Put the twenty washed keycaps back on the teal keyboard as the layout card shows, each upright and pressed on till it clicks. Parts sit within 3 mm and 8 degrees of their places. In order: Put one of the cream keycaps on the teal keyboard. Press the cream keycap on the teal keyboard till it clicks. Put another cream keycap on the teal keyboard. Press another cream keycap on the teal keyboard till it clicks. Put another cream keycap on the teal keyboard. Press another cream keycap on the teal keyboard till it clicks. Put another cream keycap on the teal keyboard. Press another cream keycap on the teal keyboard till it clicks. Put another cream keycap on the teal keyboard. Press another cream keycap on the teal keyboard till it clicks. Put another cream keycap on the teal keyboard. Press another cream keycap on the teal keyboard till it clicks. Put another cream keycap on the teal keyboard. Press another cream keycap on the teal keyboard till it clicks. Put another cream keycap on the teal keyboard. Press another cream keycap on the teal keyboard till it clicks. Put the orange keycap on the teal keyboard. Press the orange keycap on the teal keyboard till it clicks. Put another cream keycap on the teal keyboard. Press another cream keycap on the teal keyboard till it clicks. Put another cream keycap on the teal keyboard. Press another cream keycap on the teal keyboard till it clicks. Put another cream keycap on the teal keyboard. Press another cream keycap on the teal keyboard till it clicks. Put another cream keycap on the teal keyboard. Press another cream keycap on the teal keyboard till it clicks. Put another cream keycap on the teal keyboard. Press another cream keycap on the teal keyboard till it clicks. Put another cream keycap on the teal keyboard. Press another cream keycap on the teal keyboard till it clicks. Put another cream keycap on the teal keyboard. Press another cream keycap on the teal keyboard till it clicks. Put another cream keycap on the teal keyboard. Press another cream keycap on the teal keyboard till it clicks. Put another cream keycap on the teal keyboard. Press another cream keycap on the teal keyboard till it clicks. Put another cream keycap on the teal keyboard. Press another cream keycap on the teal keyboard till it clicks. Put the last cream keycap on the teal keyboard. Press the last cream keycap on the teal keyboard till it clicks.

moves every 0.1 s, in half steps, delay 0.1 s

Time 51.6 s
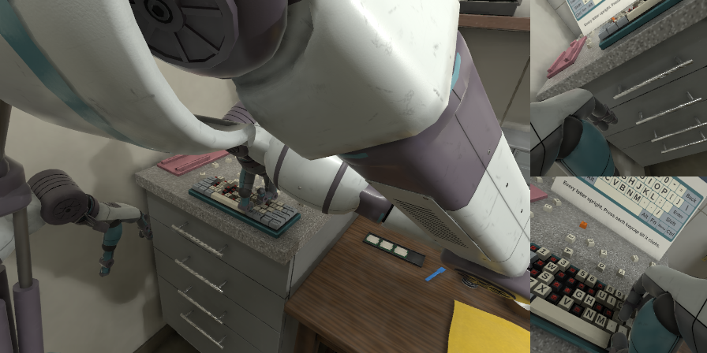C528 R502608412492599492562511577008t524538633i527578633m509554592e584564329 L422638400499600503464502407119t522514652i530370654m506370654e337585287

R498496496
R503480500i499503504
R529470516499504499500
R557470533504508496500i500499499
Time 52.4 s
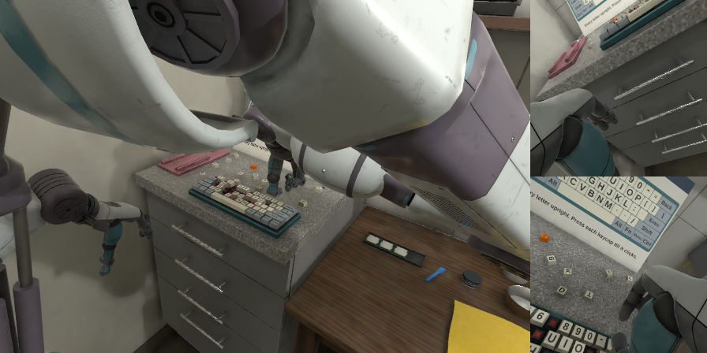C528 R525602424497600497570504571009t524538633i526579636m509554593e591555326 L422638400499600503464503407119t522514652i530370654m506370654e337585287

R567514536508508494500e512488487
R542514522505506494500
R520508510
hold
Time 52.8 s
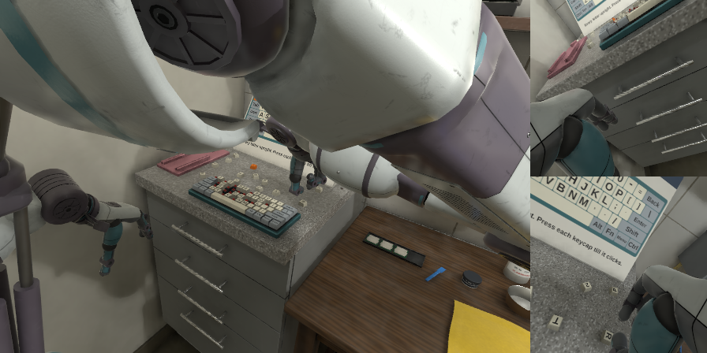C528 R536605430500600500574499567009t524538633i526579636m509554593e593553325 L422638400499600503464503407119t522514652i530370654m506370654e337585287

hold
hold
R500536500
R500566500t500501500i500498500
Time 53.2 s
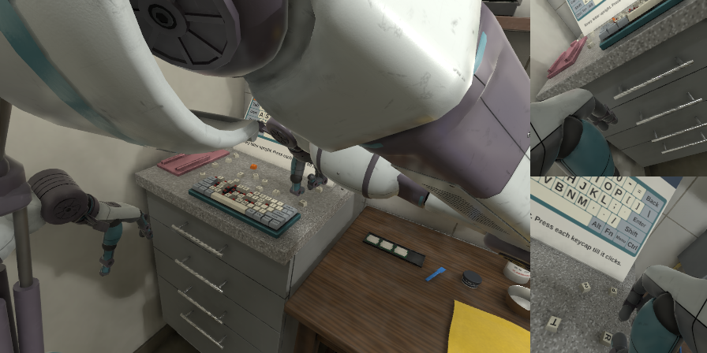C528 R536608430501600501574499567009t524538633i526579636m509554593e592554324 L422638400499600503464503407119t522514652i530370654m506370654e337585287

R499558499t500504500i501495500
R499528499i501495500
R499510499t500504500i501495500
Rt500503500i501495500
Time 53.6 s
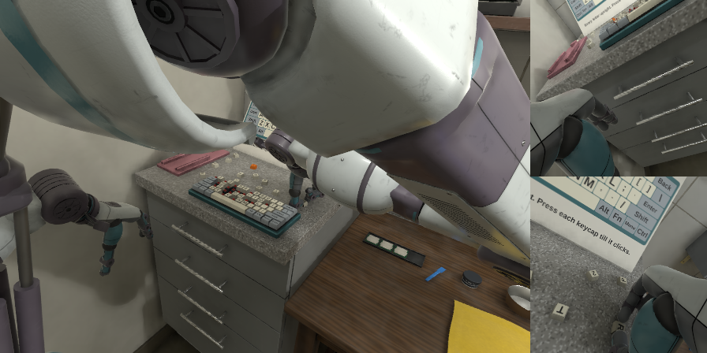C528 R536615430501600501574499568003t524541633i527574636m509554593e591557323 L422638400499600503464503407119t522514652i530370654m506370654e337585287

Rt500498500i500499500
R500504500i500500499m500500498
Rt500499499
Rm500500498
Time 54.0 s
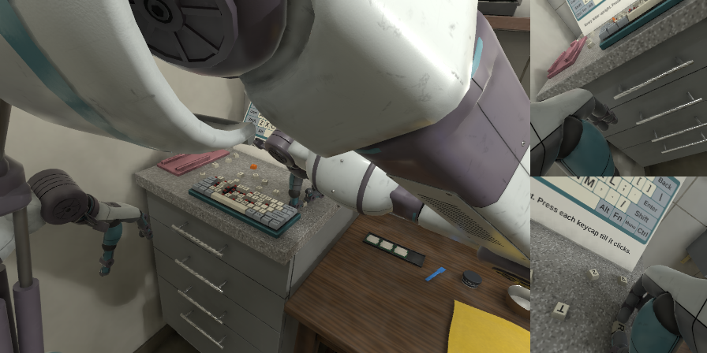C528 R536616430501600501574499568004t524539633i527573635m509554592e591558323 L422638400499600503464503407119t522514652i530370654m506370654e337585287

Rt500502500i500499500
Rm500500499
R500496500
R500480500t500501500e507488504
R497460500501496501500e513480506
R478446504500478500500e516472506
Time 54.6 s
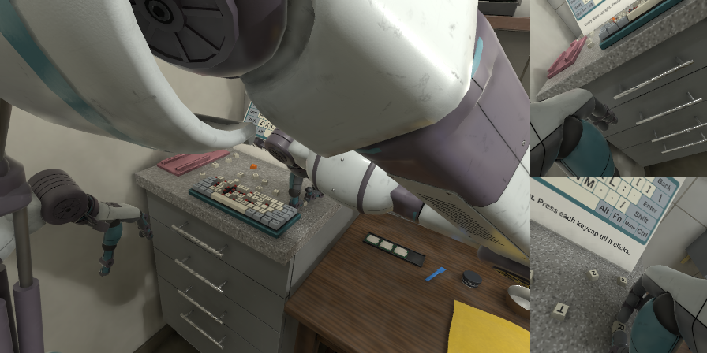C528 R536613430501600501574499568003t524540633i527573635m509554590e592555323 L422638400499600503464503407119t522514652i530370654m506370654e337585287

R455446505500454500500e517468505
R428462511500430500500e519466503
R410492510499410501500e516472506
R403500512499402501500e513470512
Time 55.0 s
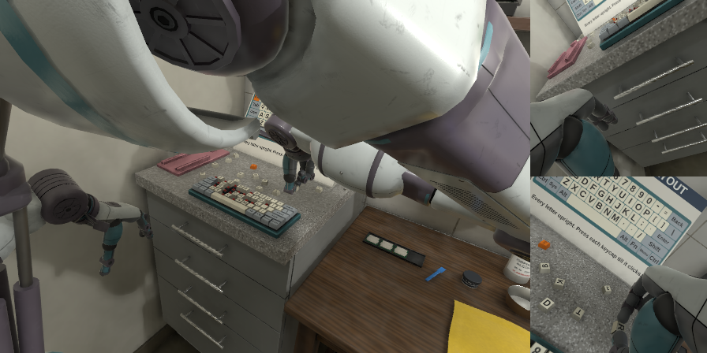C528 R523604431502600501540499591003t524540633i527573635m509554590e596549325 L422638400499600503464503407119t522514652i530370654m506370654e337585287

R401500511500402503500e511468524
R402496513502402504500e505466539
R403502512499404504500e498468555
R411498511499412504500e493466564
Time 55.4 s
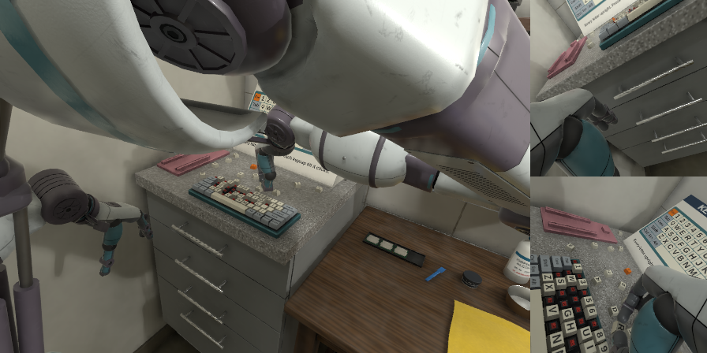C528 R502604434503600501468500595003t524540633i527573635m509554590e596542335 L422638400499600503464502407119t522514652i530370654m506370654e337585287

R423500511500424506500e488470564
R444506508500444506500
R465510506499464504500
R482508502499482501500
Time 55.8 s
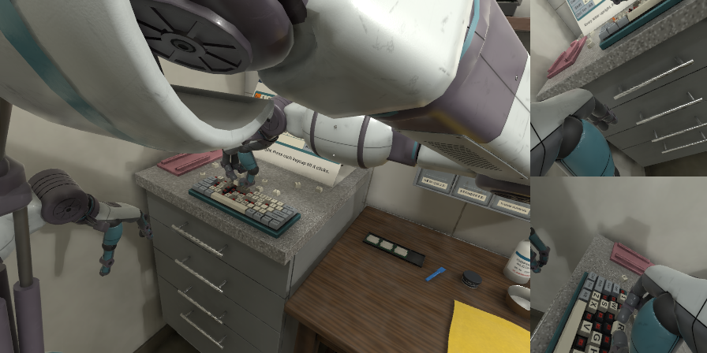C528 R487605436501600502426500568003t524540633i527573635m509554590e593538346 L422638400499600503464502407119t522514652i530370654m506370654e337585287

hold
hold
R500500500500500503500
R500500500
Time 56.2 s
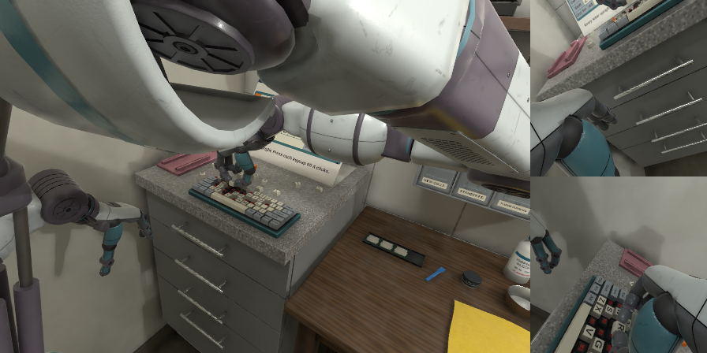C528 R486605436501600502423500564003t524540633i527573635m509554590e593538347 L422638400499600503464503407119t522514652i530370654m506370654e337585287

hold
R500502500
R501510501499502499500
R503518500t500499500i500501500
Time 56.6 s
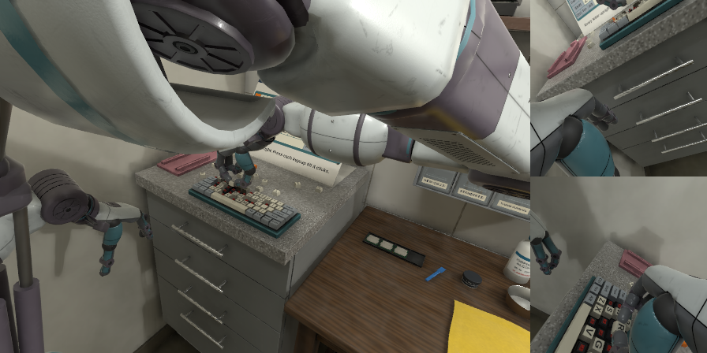C528 R486606436501600501423500564003t524540633i527573635m509554590e593538347 L422638400499600503464503407119t522514652i530370654m506370654e337585287

R500516500500502500500
R500508500t500498500i500502500
R500504500
Rt500497500i499505500m500500501
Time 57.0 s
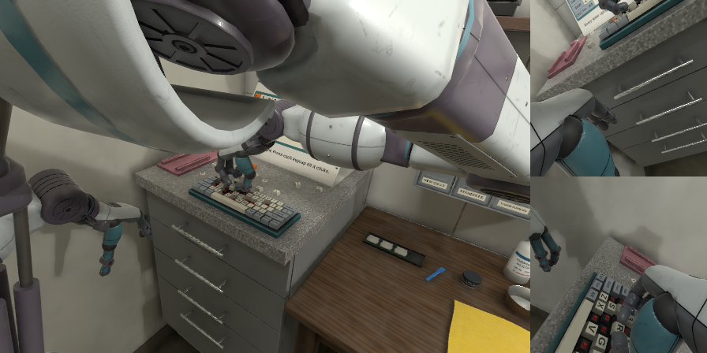C528 R486608436501600501424500565006t524539633i527575636m509554590e593539346 L422638400499600503464503407119t522514652i530370654m506370654e337585287

Rt500498500
Rt500499500m500500502
hold
hold
hold
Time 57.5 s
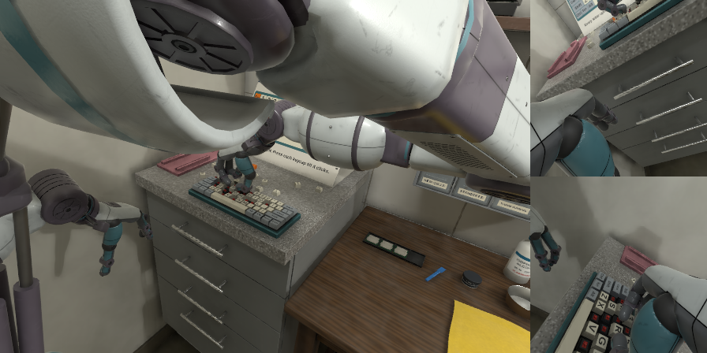C528 R486608436501600501424500565009t524537633i526579636m509554592e592539346 L422638400499600503464503407119t522514652i530370654m506370654e337585287

hold
hold
R500498500
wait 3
R510492495495500493500
R518486489489500488500
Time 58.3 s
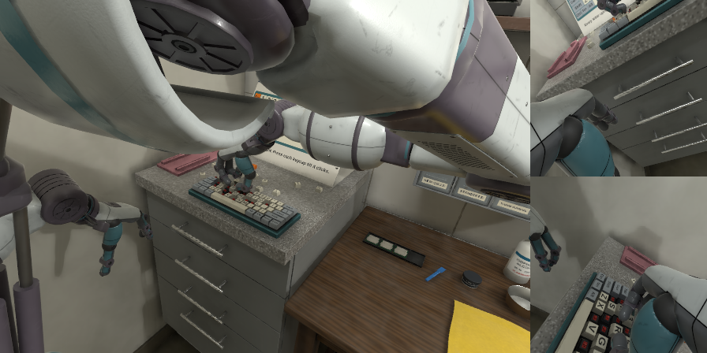C528 R487608436501600501424500565009t524537633i526579636m509554592e593539347 L422638400499600503464503407119t522514652i530370654m506370654e337585287

R519488488488500486500
R518498486488500486500
R512506492491500492500
R504512498
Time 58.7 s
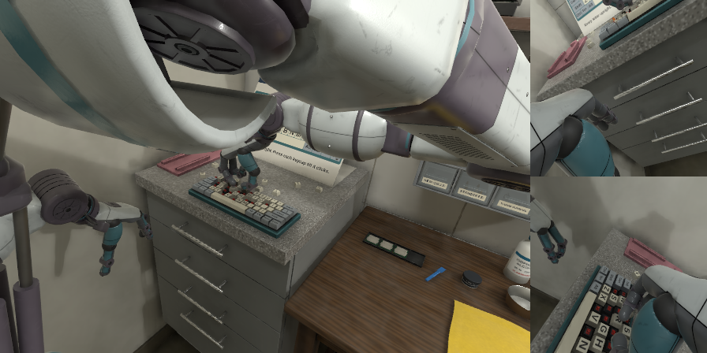C528 R491606433511599493425513565009t524537633i526579636m509554592e593535349 L422638400499600503464503407119t522514652i530370654m506370654e337585287

R500516500
R500516500
R501516499
hold
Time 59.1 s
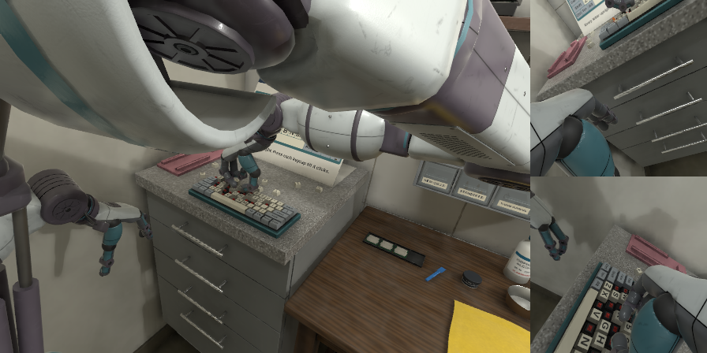C528 R491608433510599492425513565008t524537633i526578633m509554592e592536349 L422638400499600503464503407119t522514652i530370654m506370654e337585287

Ri499502503
Ri499503504
R503510497
R503494497i499504504
R506478500i499504504
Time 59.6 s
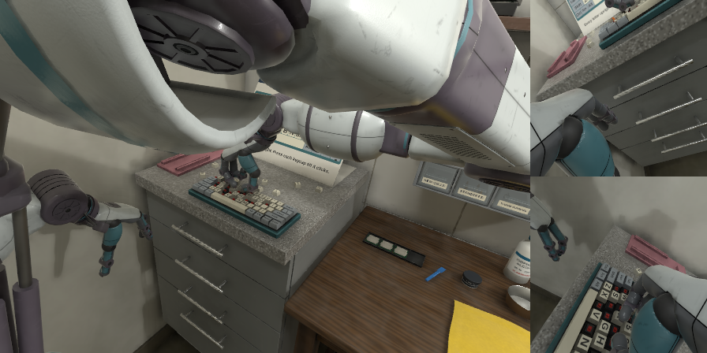C528 R491607433510599492425513565009t524537633i526579636m509554592e593536349 L422638400499600503464502407119t522514652i530370654m506370654e337585287

R518470519504500501500e510476498
R535470539507502507500i500499499
R549488553509504511500
R555506555511504512500i500498498
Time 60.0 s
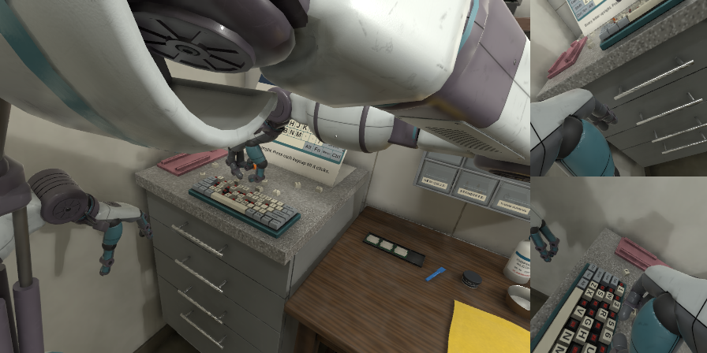C528 R497602441506600497425507566010t524537633i526580637m509554592e595532347 L422638400499600503464503407119t522514652i530370654m506370654e337585287

R545514546509504511500i500499499
R528516531506504505500
R512512514503502503500
hold
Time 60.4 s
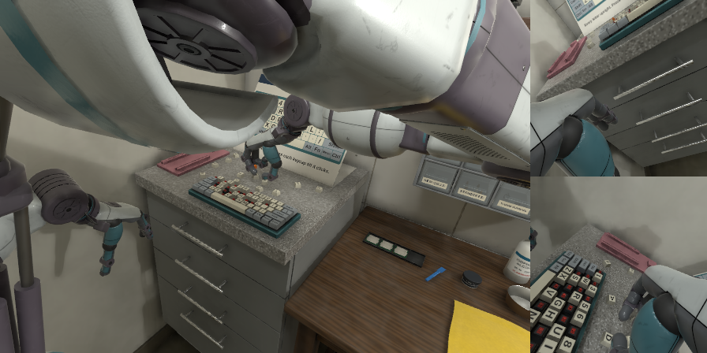C528 R504605448501600501427500568009t524537633i526579636m509554592e596534345 L422638400499600503464503407119t522514652i530370654m506370654e337585287

hold
hold
R501536499
R500564500t500501500i500498500e492524500
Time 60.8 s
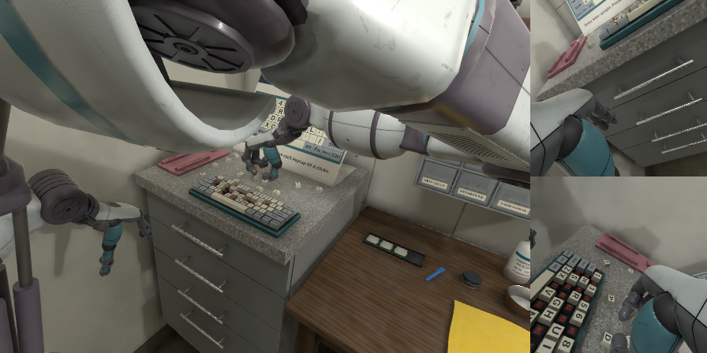C528 R504607448501600501427500568009t524537633i526579636m509554592e595535344 L422638400499600503464503407119t522514652i530370654m506370654e337585287

R500556500t500504500i501495500e493520502
R500526500i501495500e497508500
R500508500t500504500i501495500
Rt500503500i500495500
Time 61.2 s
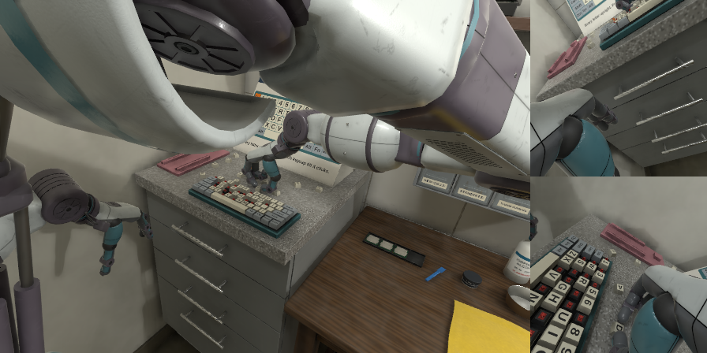C528 R504615448501600501427500568003t524541634i527574636m509554592e594538345 L422638400499600503464503407119t522514652i530370654m506370654e337585287

Rt500503500i500495500
Rt500499499i500499499
Rm500500499
Rm500500498
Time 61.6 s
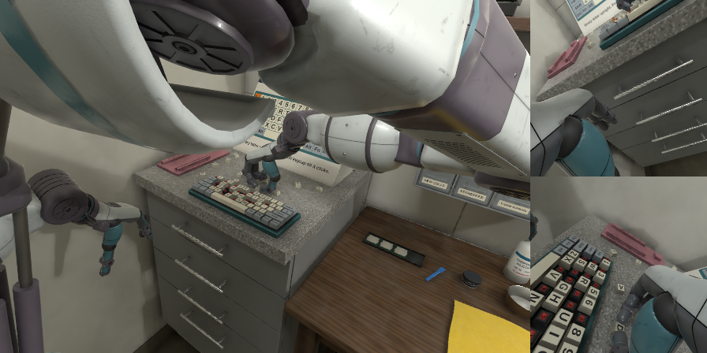C528 R504615448501600501427500568003t524540633i527573636m509554592e594538345 L422638400499600503464503407119t522514652i530370654m506370654e337585287

hold
Rt500502500i500499500
hold
hold
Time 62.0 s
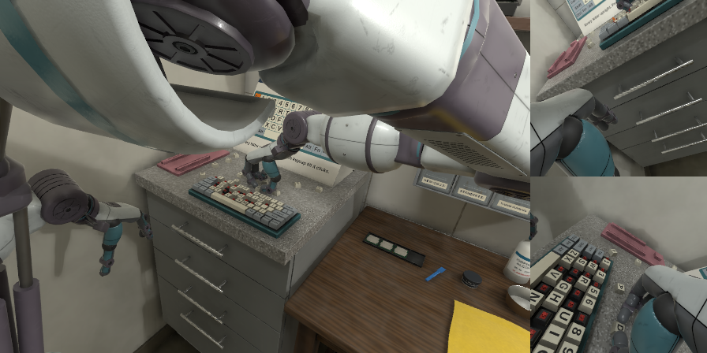C528 R504615448501600501427500568003t524540633i527573636m509554591e594538345 L422638400499600503464503407119t522514652i530370654m506370654e337585287

R500480500t500501500
R497458497
R481444491m500500499
R461448478500496500500
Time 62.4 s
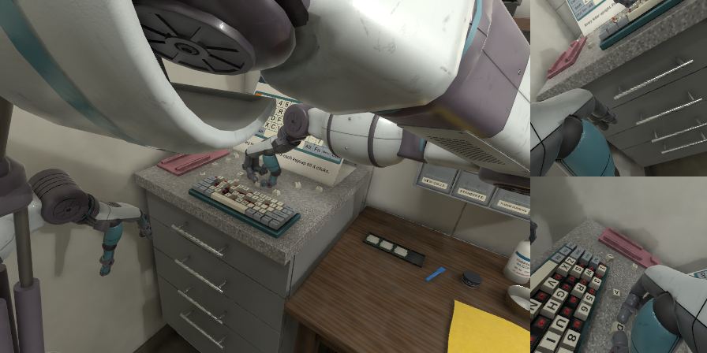C528 R503608447501600501427499568003t524540633i527573636m509554590e595535345 L422638400499600503464503407119t522514652i530370654m506370654e337585287

R439468466500494500500
R426488457499494499500
R426500457499494499500
R436500464500496500500
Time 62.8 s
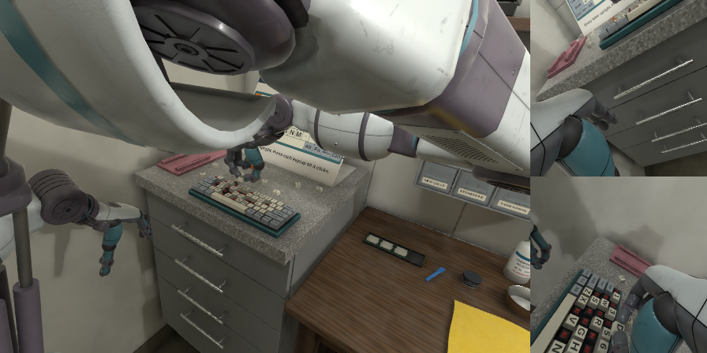C528 R488603439501600501424500565003t524540633i527573636m509554590e593537347 L422638400499600503464503407119t522514652i530370654m506370654e337585287

R453506474499498501500e488512511
R469510483499498501500e492508509
R485506492
hold
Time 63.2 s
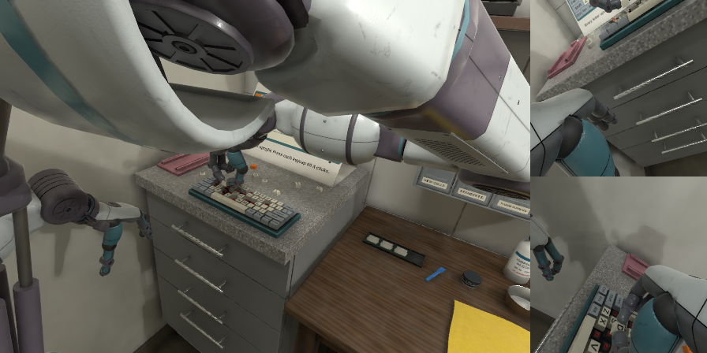C528 R480605434501600501423500564003t524540633i527573636m509554590e591540349 L422638400499600503464502407119t522514652i530370654m506370654e337585287

hold
hold
R503512500
R503520500
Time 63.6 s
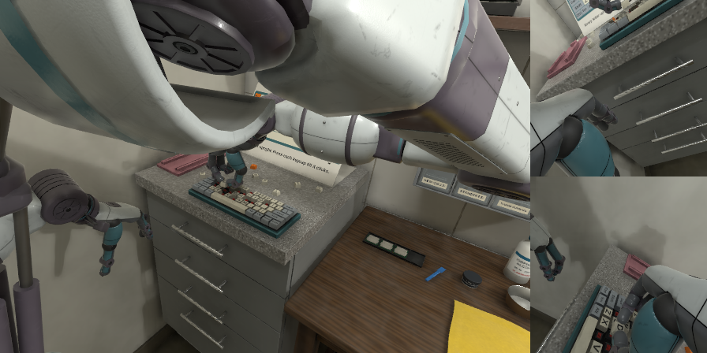C528 R481606434501600501423500564003t524540633i527573636m509554590e591540349 L422638400499600503464503407119t522514652i530370654m506370654e337585287

R500518500500502500500t500499500i500501500
R499510501
Rt500498500i500502500
hold
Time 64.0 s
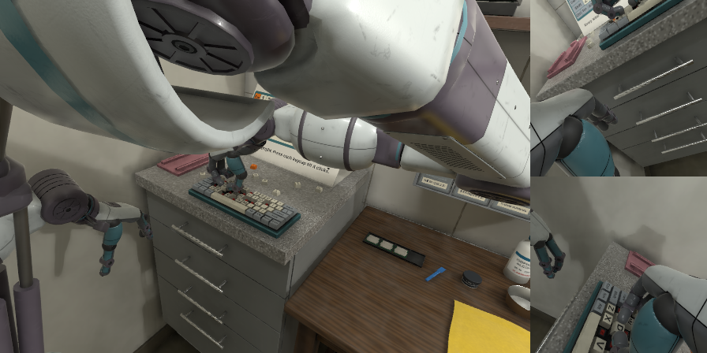C528 R481608435501600501423500564004t524539633i527573635m509554590e590541349 L422638400499600503464503407119t522514652i530370654m506370654e337585287

Rt500497500i499504500
Rt500497500i499506501
Rt500498500i499506501
Ri499505501
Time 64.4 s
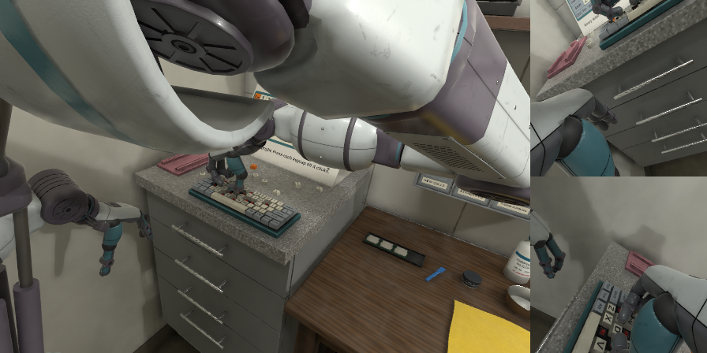C528 R481608435501600501423500564009t524536633i526577635m509554590e591541349 L422638400499600503464503407119t522514652i530370654m506370654e337585287

R503500500
R510494495495500493500
R515488489491500489500
R518490486488500486500m500500501
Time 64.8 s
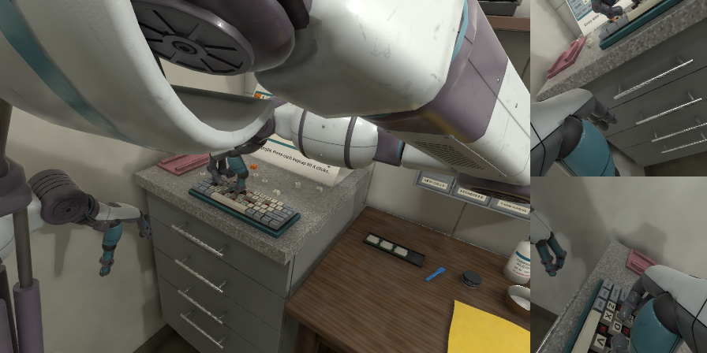C528 R483607433504600498423505564011t524536633i526581636m509554590e591539350 L422638400499600503464503407119t522514652i530370654m506370654e337585287

R519498488488500486500t500501500i500499500m500500502
R510506492492500490500
R501510499m500500502
R500514500i500499500
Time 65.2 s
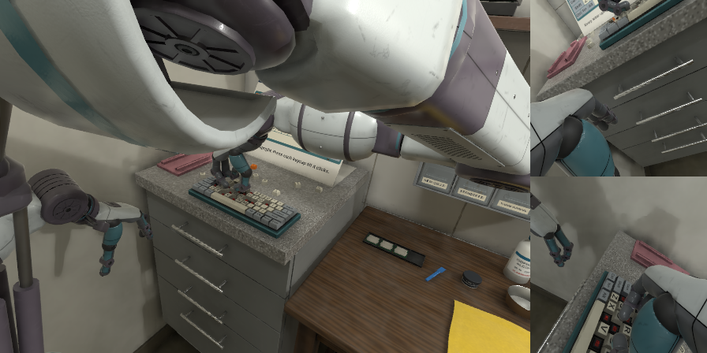C528 R485607431511599493424513564009t524537633i526579635m509554592e591538352 L422638400499600503464503407119t522514652i530370654m506370654e337585287

R501518499
R503516497
hold
hold
R504496496
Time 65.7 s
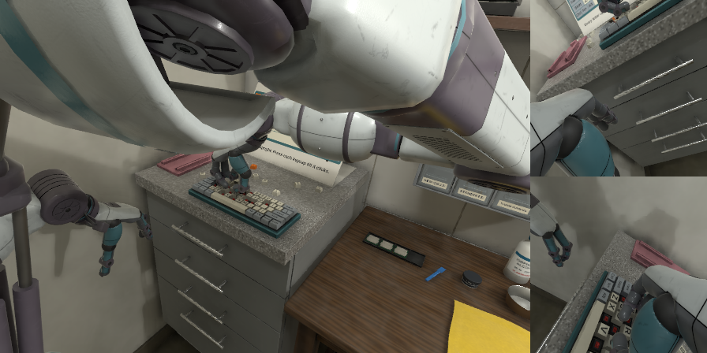C528 R485608432510599493424512564008t524537633i526578634m509554592e590538351 L422638400499600503464502407119t522514652i530370654m506370654e337585287

R503480500499498499500
R502470521501494501500i500501502
R504468544504488504500i500501500e495474523
R503484565506482508500i500500499
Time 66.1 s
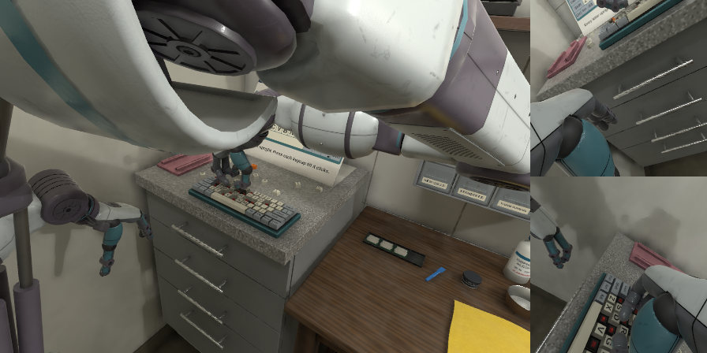C528 R486603434510599494422511562009t524537633i526580636m509554592e591535354 L422638400499600503464503407119t522514652i530370654m506370654e337585287

R503496581506478511500
R504508579506478511500
R505510569506482508500
R504512549505486507500
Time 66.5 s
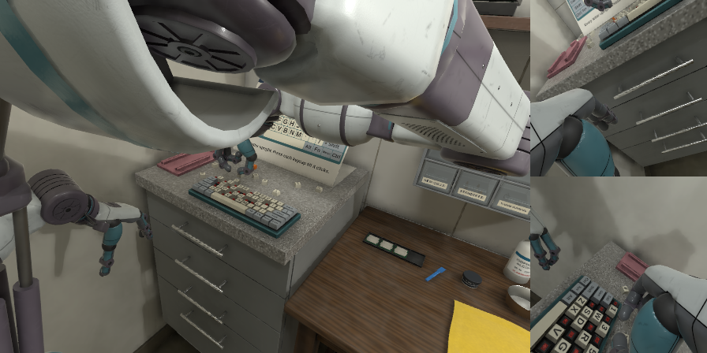C528 R486603451503600499413503549009t524537633i526579635m509554592e586535361 L422638400499600503464503407119t522514652i530370654m506370654e337585287

R502514531503492506500
R501510514503496503500
hold
hold
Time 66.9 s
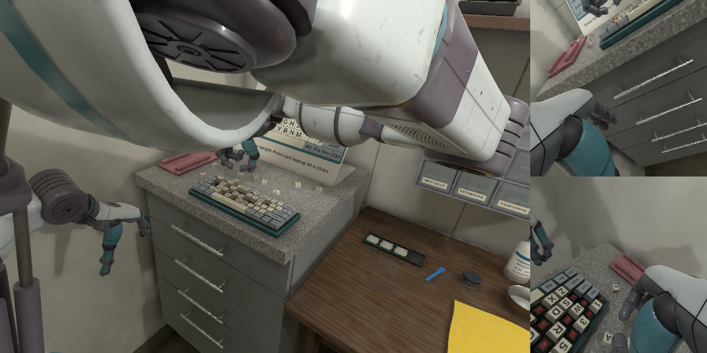C528 R486605457500600502410500543009t524537633i526579635m509554592e584537362 L422638400499600503464503407119t522514652i530370654m506370654e337585287

hold
R500536500e494510500
R500564500500502500500t500501500i500499500e490524499
R500556497t500504500i500495500
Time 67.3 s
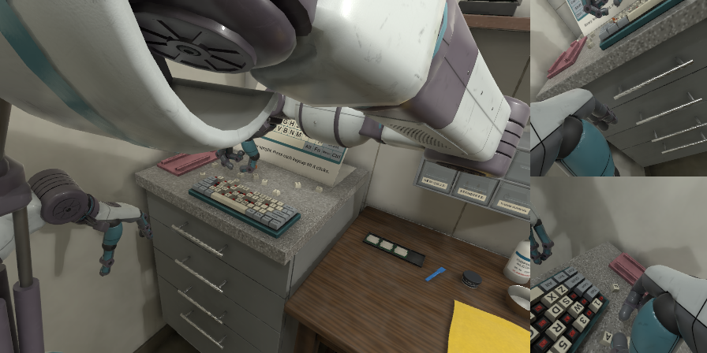C528 R486610457501600501410500544009t524537633i526579635m509554592e583539362 L422638400499600503464503407119t522514652i530370654m506370654e337585287

R500526500
Rt500504500i500495500
R499504499t500503500i500495500
R500502500
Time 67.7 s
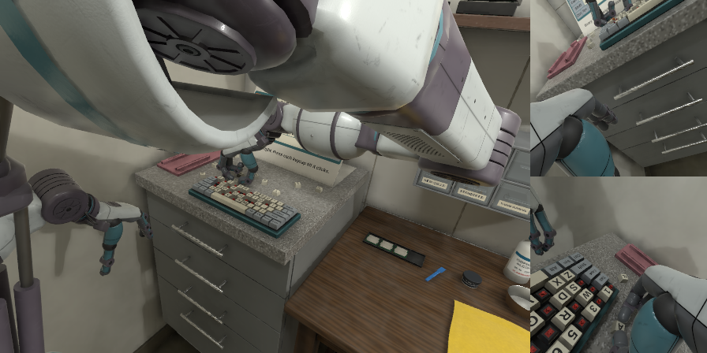C528 R486615457500600502410500544002t524541633i527574635m509554592e582541362 L422638400499600503464503407119t522514652i530370654m506370654e337585287

Rt500498499i500500499
Rm500500499
Rm500500498
Rt500501500i500499500
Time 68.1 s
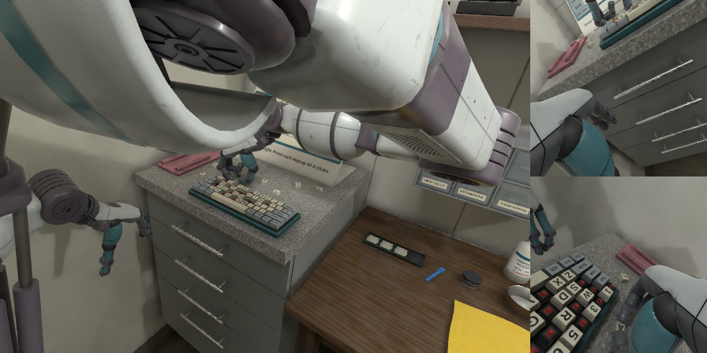C528 R486615457501600502410500544004t524540633i527574635m509554592e582541362 L422638400499600503464502407119t522514652i530370654m506370654e337585287

hold
hold
R500478500
R499458499500496500500
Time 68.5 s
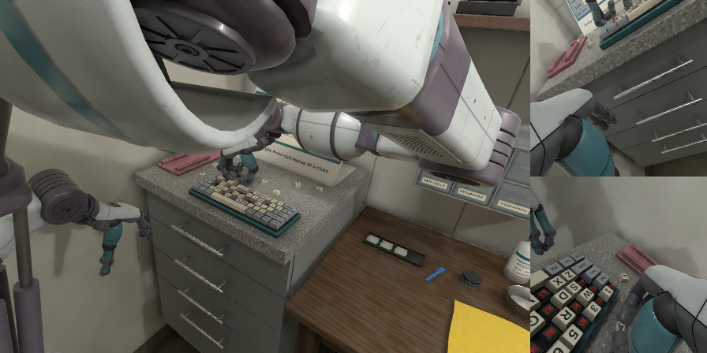C528 R486615457501600502410500544003t524540633i527573635m509554590e583541362 L422638400499600503464503407119t522514652i530370654m506370654e337585287

R492444490500476500500
R482450478497454500500
R472468469497430500500
R464490459499410499500e457496553
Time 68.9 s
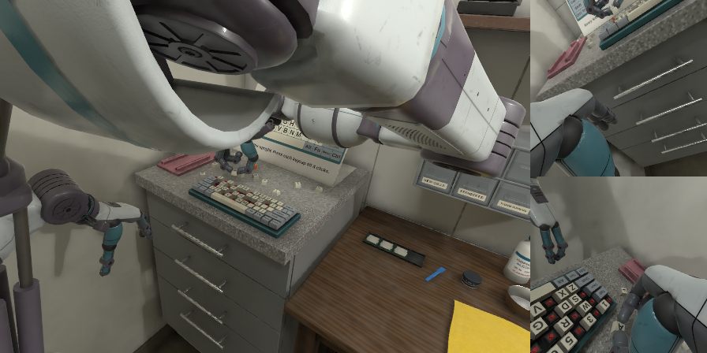C528 R484604454501600502402500521003t524541633i527573635m509554590e581537367 L422638400499600503464503407119t522514652i530370654m506370654e337585287

R460502455500402500500e446498562
R458498457497404500500e440496567
R463500458496412499500e439496564
R469500466499424499500i500499500e443494557
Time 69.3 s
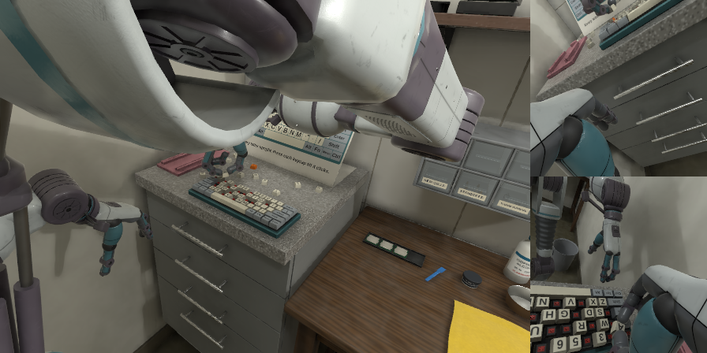C528 R476604444500600502412501453003t524541633i527573635m509554590e570536379 L422638400499600503464502407119t522514652i530370654m506370654e337585287

R477506474499444499500e455496540
R485512484497464497500e466498529
R494510492497482497500
R497504497499494499500
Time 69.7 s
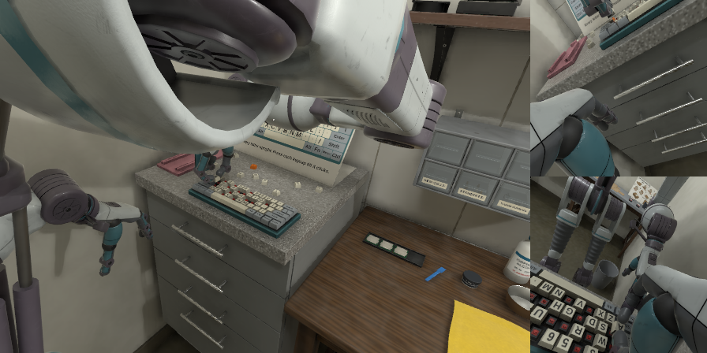C528 R471605439500600502435501424003t524541633i527573635m509554590e563536385 L422638400499600503464503407119t522514652i530370654m506370654e337585287

hold
hold
R500510500500502500500
R499518501500506500500
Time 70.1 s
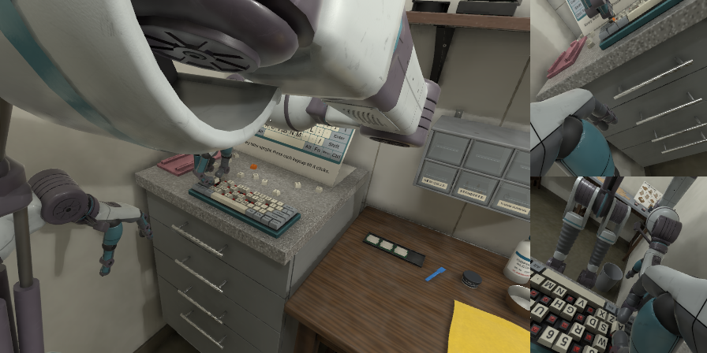C528 R471605439500600502436501423003t524541633i527573635m509554590e563536385 L422638400499600503464503407119t522514652i530370654m506370654e337585287

R499516501t500499500i500501500
R501508501
Rt500498500i500502500
R500502500
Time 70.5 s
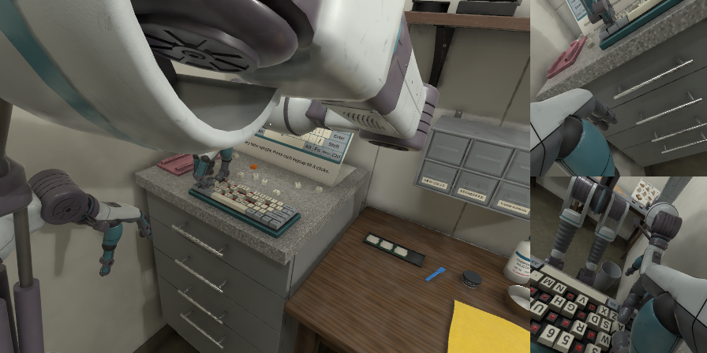C528 R471608439500600501434501425004t524540633i527574635m509554590e562538385 L422638400499600503464503407119t522514652i530370654m506370654e337585287

Rt500497500i499504501
Ri499505501
Ri499505501
Ri499505501
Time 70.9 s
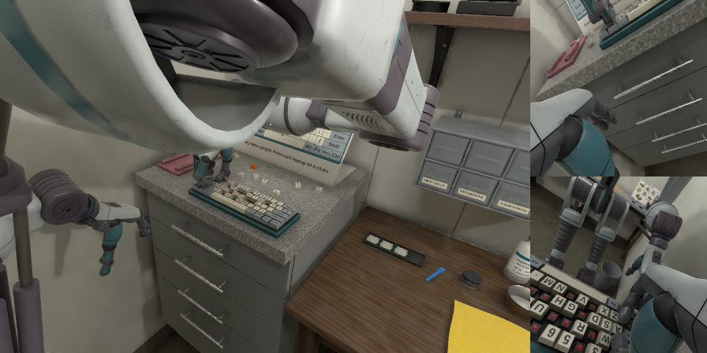C528 R471608439500600501434501425008t524537633i526576635m509554590e562538385 L422638400499600503464503407119t522514652i530370654m506370654e337585287

hold
R506494508505500494500
R512488516512500489500
R512490519514500488500
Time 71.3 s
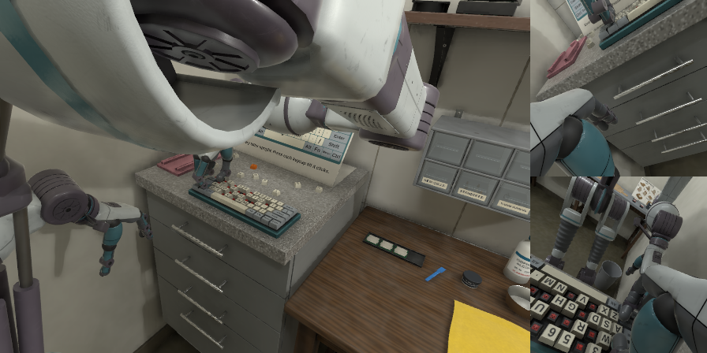C528 R472607441503600504434505425010t524537633i526580636m509554590e563535385 L422638400499600503464503407119t522514652i530370654m506370654e337585287

R512498516512500489500t500501500i500499500m500500501
R508506510508500494500m500500502
R504512504503500497500
R500516500
